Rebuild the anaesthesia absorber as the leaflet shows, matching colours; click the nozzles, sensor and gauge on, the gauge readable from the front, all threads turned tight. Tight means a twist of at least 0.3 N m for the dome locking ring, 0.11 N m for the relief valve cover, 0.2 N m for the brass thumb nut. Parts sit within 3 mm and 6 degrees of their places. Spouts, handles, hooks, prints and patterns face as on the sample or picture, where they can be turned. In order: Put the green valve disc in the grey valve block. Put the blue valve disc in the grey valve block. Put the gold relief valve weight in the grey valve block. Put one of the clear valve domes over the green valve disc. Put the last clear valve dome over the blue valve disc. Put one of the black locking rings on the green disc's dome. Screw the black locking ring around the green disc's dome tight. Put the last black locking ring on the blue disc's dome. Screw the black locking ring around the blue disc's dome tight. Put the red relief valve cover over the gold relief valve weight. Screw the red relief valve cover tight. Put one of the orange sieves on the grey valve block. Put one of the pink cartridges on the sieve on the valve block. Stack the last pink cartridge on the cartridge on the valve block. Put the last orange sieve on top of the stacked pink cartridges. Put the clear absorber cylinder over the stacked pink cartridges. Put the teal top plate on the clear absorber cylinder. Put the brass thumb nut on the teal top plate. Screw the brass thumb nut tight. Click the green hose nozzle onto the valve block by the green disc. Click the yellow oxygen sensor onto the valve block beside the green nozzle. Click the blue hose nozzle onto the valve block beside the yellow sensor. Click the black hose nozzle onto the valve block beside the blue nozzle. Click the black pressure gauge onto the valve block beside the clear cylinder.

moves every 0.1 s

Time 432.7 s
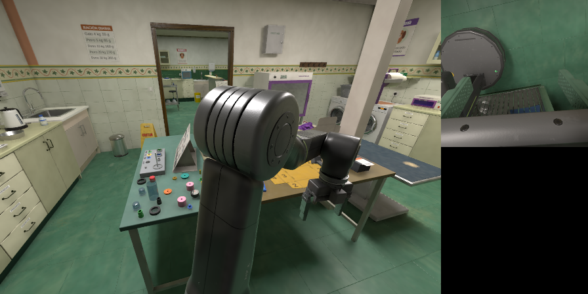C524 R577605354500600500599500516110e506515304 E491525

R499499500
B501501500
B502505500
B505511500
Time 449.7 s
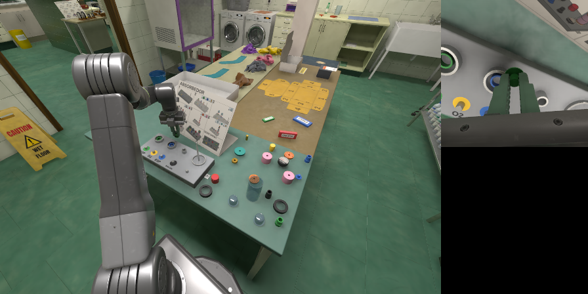C545 R442647423501600500600499497011e439539345 E448545

R448501513
R450501510
R455503507
R466506504
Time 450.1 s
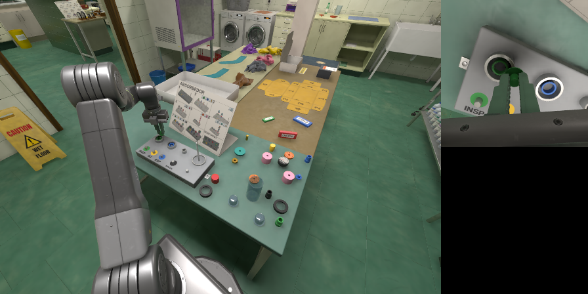C545 R421648428501600500600499497011e428545347 E448545

R479508501
R490505500
hold
hold
hold
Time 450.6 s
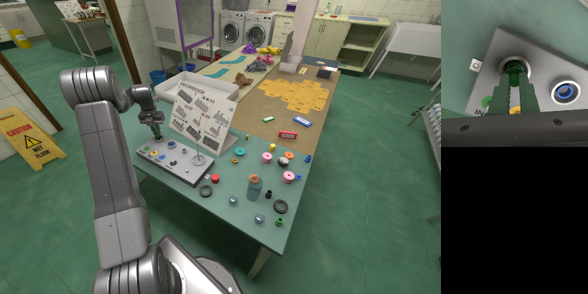C545 R415651429500600500600500497011e425547348 E448545

hold
hold
R501499498
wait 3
R500504498
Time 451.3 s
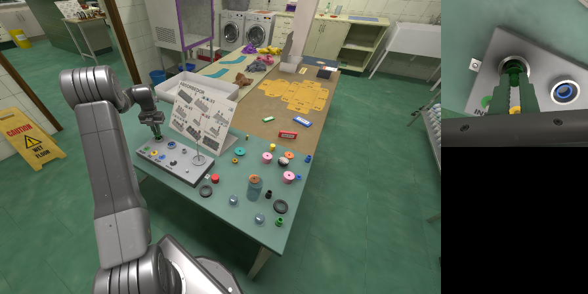C545 R415651429500600500600500497011e425547348 E448545

R500509498
R500511498
R500508499
hold
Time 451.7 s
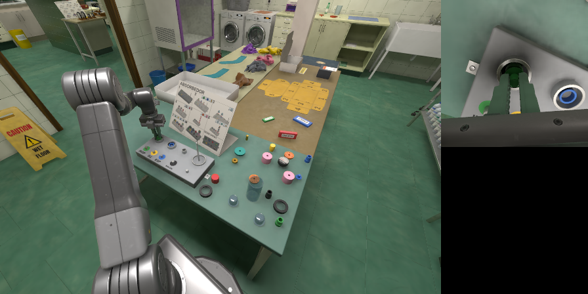C545 R415655429500600500600500497011e425549349 E448545

hold
hold
R500501498
R500504498
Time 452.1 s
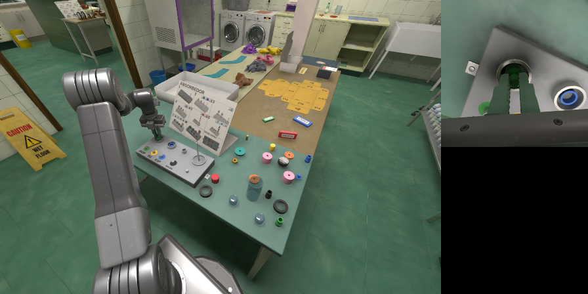C545 R415655429500600500600500497011e425549349 E448545

hold
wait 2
R500499499500500500515
hold
hold
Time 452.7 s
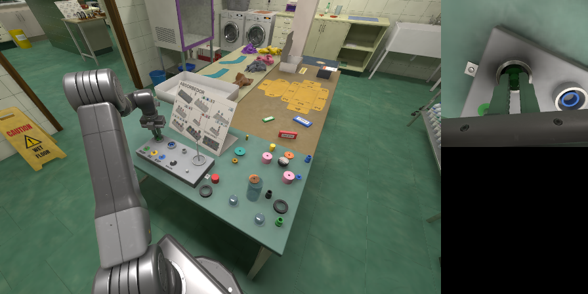C545 R415657429500600500600500497012e424549350 E448545

hold
R501497499500500500503
R502491498
R505483497
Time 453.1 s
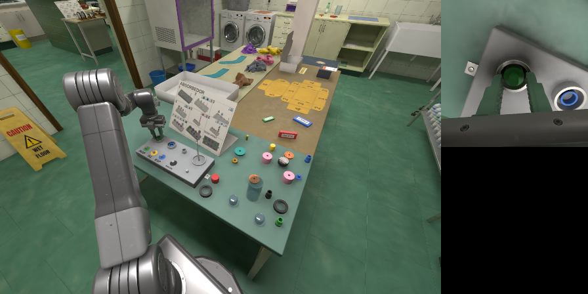C545 R415655429500600500600500497029e425549349 E448545

R517479493500502500500
R531480489500504500500
R543489486500505500500
R549496484500506500500
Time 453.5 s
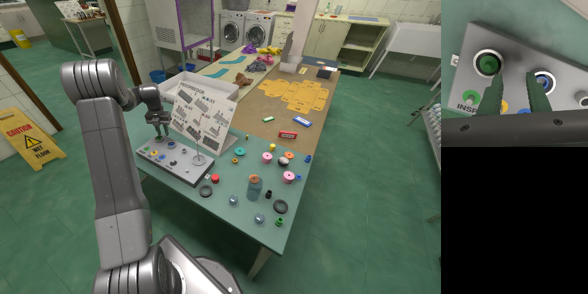C545 R424648426500600500600500493029e431542345 E448545

R551500482500506500500
R551501482500506500500
R551502482500507500500
R552501483500507500500
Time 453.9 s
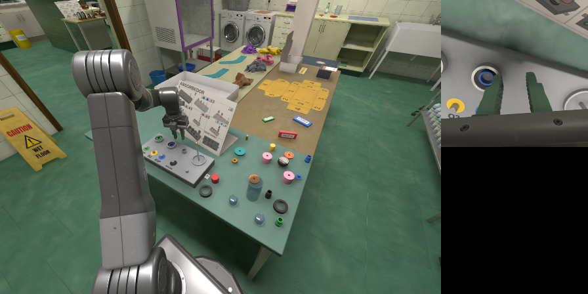C545 R449649418500600500598500482029e442536343 E448545

R552501483500506500500
R552501483500506499500
R551501483500506499500
R551501482500506500500
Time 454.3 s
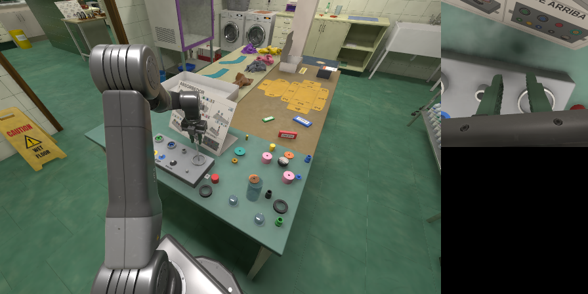C545 R468650412500600500597500474029e453533340 E448545

R552501482500506500500
R552501483500507499500
R551501483500507499500
R551502483500506500500
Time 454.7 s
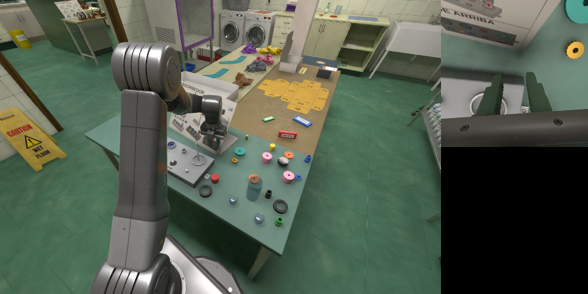C545 R493651404500600500593500464029e465533338 E448545

R551502483500506500500
R551501483500506500500
R551501483500506499500
R551502483500506499500
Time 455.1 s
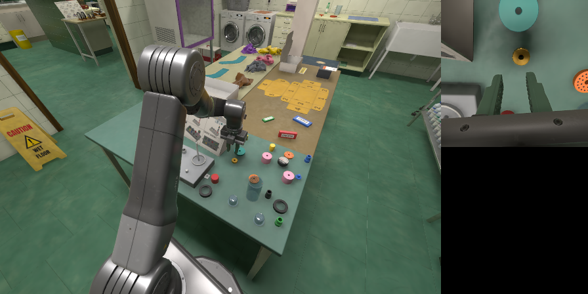C545 R512652398499600500590501457029e477534336 E448545

R551502483500507499500
R551502483500507500500
R551502483500506500500
R551502483500506500500
